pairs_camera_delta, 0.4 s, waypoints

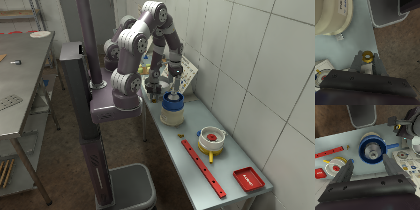R 96 -122 1206, -1 82 57, -30 -55 78, 87. L -22 -34 1460, -1 81 58, -99 -10 13, 31. Base. Camera 1688, 1 -81 -58

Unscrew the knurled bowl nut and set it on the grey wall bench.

R: position x=-2 y=+8 z=+37 rotation rx=+1.0 ry=-0.2 rz=+0.0 | L: position x=-1 y=+13 z=+11 rotation rx=+0.1 ry=+0.1 rz=-0.1 grip=-11 | base forward=+0 left=+0 turn_left=+0.0
